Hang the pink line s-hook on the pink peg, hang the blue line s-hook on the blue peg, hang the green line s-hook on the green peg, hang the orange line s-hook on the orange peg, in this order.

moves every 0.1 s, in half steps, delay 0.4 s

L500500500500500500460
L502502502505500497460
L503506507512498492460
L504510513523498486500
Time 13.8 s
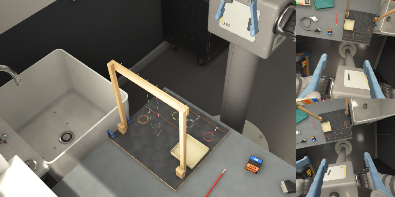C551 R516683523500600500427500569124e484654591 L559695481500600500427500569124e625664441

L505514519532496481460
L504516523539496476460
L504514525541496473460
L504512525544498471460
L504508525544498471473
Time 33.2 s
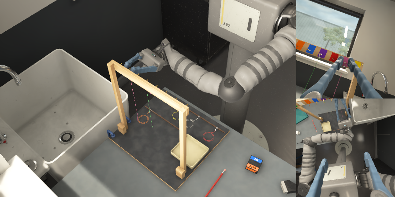C551 R516683523500600500427500569124e484654591 L464730471447455428427481566015e558752459

hold
hold
hold
hold
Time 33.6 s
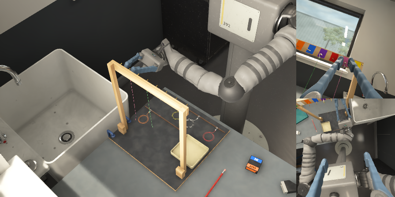C551 R516683523500600500427500569124e484654591 L464730471447455428427481566015e558752459

hold
hold
hold
hold
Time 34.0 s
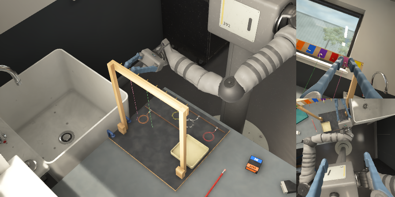C551 R516683523500600500427500569124e484654591 L464730471447455428427481566015e558752459

L503500505e500494498
L509498510
L517496519
L525496520
L540496503
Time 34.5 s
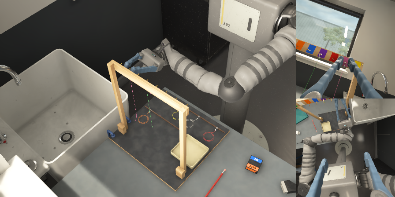C551 R516683523500600500427500569124e484654591 L464730471447455428427481566015e558751459

L557498475e538514458
L576498448e560510433
L591498430e577508418
L601498420e592508414
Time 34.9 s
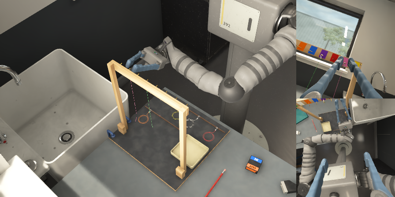C551 R516683523500600500427500569124e484654591 L468729473447456428427481566015e559753459

L606498415e600506414
L608498413e606500417
L608500413e609494421
L608498413e614486426
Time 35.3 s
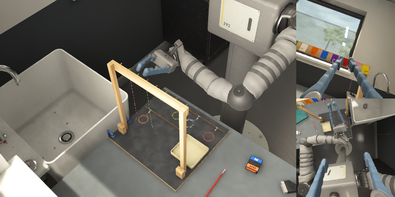C551 R516683523500600500427500569124e484654591 L481729464446456428428481566015e569754447

L606498413e617480433
L606498415e622472438
L604500416e623468446
L591500420500498500500e613464454
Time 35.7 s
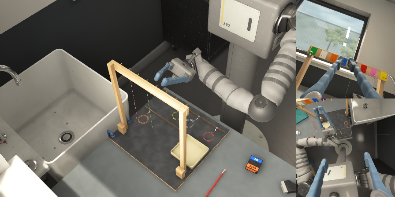C551 R516683523500600500427500569124e484654591 L495729452446456428428481566015e582754437

L571500429e595464466
L539502440e561468478
L508504453e528472489
L488506461
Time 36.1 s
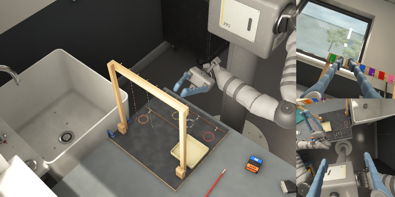C551 R516683523500600500427500569124e484654591 L512729439446455428427481566015e601749426

L479504468500498500500
L480504474
L483502481
L486502485
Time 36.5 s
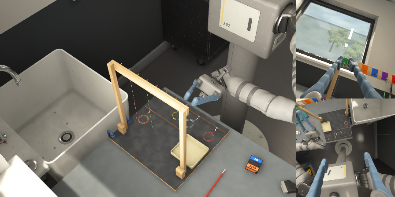C551 R516683523500600500427500569124e484654591 L518729430447455428427481566015e613744421

L491502490
L495502495
hold
hold
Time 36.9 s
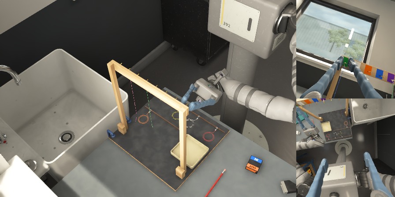C551 R516683523500600500427500569124e484654591 L514730425447455428426481565015e612742421

hold
L500500500500500500493
hold
hold
hold
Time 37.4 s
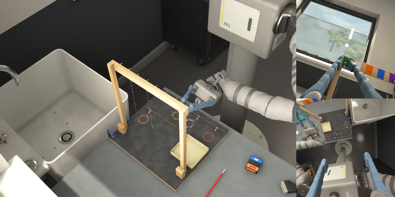C551 R516683523500600500427500569124e484654591 L514730425447455428427481565015e612741421

hold
hold
hold
hold
hold
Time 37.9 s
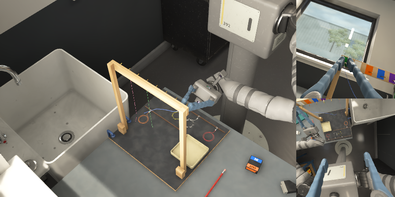C551 R516683523500600500427500569124e484654591 L514730425447455428427481565008e612741421

hold
hold
hold
hold
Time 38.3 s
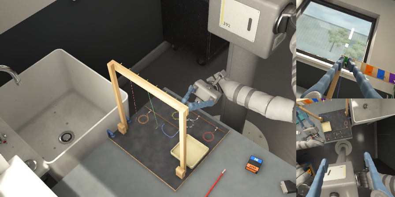C551 R516683523500600500427500569124e484654591 L514730425447455428427481565008e612741421

hold
hold
hold
hold
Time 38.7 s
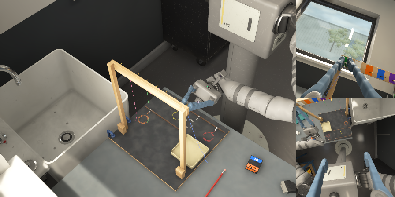C551 R516683523500600500427500569124e484654591 L514730425447455428427481565008e612741421

hold
hold
hold
hold
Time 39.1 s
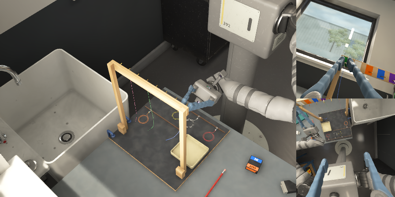C551 R516683523500600500427500569124e484654591 L514730425447455428427481565008e612741421

hold
hold
hold
hold
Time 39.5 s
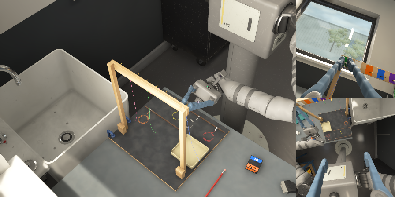C551 R516683523500600500427500569124e484654591 L514730425447455428427481565008e612741421

hold
hold
hold
hold
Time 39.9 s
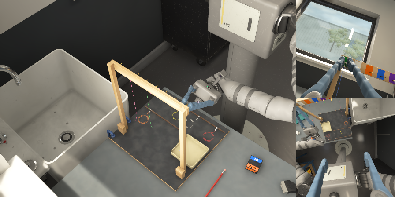C551 R516683523500600500427500569124e484654591 L514730425447455428427481565008e612741421

hold
hold
hold
hold
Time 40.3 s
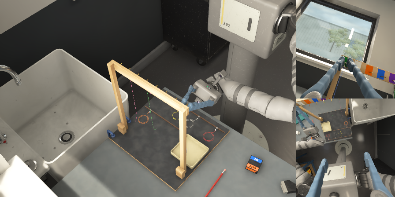C551 R516683523500600500427500569124e484654591 L514730425447455428427481565008e612741421

hold
hold
hold
hold
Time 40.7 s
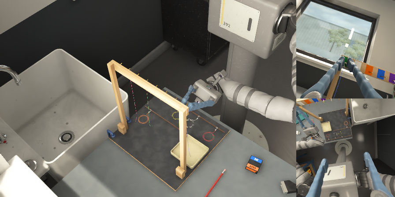C551 R516683523500600500427500569124e484654591 L514730425447455428427481565008e612741421

hold
hold
hold
hold
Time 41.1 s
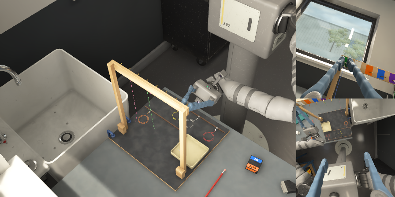C551 R516683523500600500427500569124e484654591 L514730425447455428427481565008e612741421

hold
hold
hold
hold
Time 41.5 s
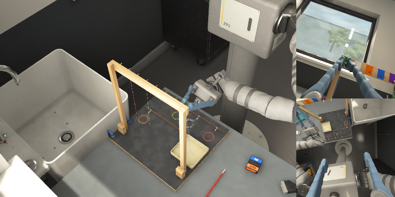C551 R516683523500600500427500569124e484654591 L514730425447455428427481565008e612741421

hold
hold
hold
hold
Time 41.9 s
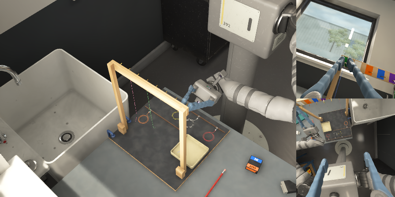C551 R516683523500600500427500569124e484654591 L514730425447455428427481565008e612741421

hold
hold
hold
hold
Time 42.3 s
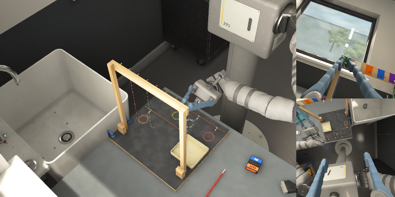C551 R516683523500600500427500569124e484654591 L514730425447455428427481565008e612741421

hold
hold
hold
hold
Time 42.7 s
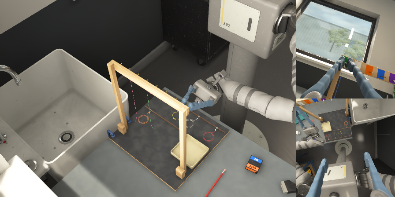C551 R516683523500600500427500569124e484654591 L514730425447455428427481565008e612741421

hold
hold
hold
hold
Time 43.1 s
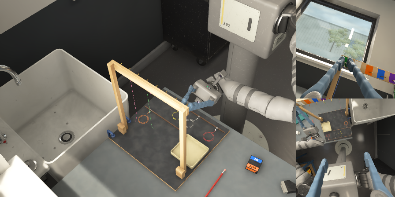C551 R516683523500600500427500569124e484654591 L514730425447455428427481565008e612741421

hold
hold
hold
hold
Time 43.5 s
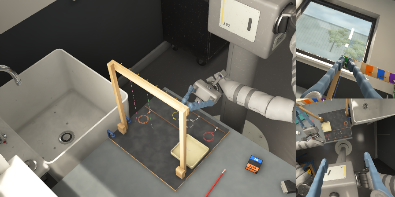C551 R516683523500600500427500569124e484654591 L514730425447455428427481565008e612741421

hold
hold
hold
hold
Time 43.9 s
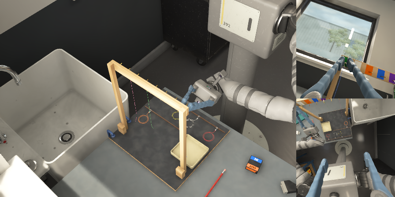C551 R516683523500600500427500569124e484654591 L514730425447455428427481565008e612741421

hold
hold
hold
hold
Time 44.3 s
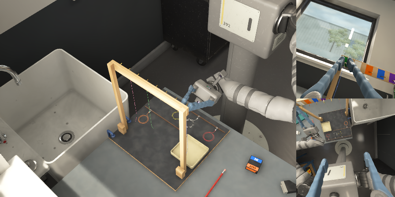C551 R516683523500600500427500569124e484654591 L514730425447455428427481565008e612741421

hold
L500500500
L500498500
L502498502
L505498507
L510496512
L513496516
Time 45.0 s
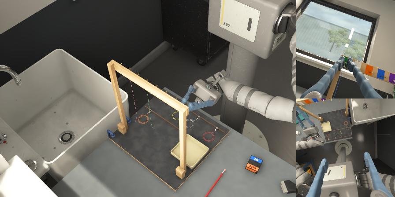C551 R516683523500600500427500569124e484654591 L514730425447455428427481565008e612741421

L513496516
hold
L505498505
hold
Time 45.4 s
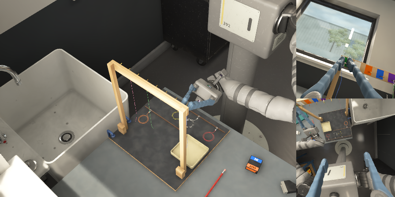C551 R516683523500600500427500569124e484654591 L515729426447456428427481565007e612742421

hold
hold
hold
hold
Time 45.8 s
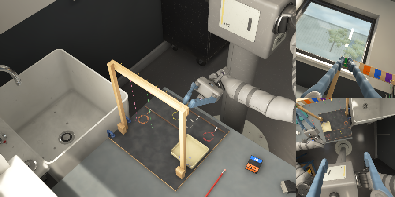C551 R516683523500600500427500569124e484654591 L516729427447456428427481565007e613743421

hold
hold
hold
hold
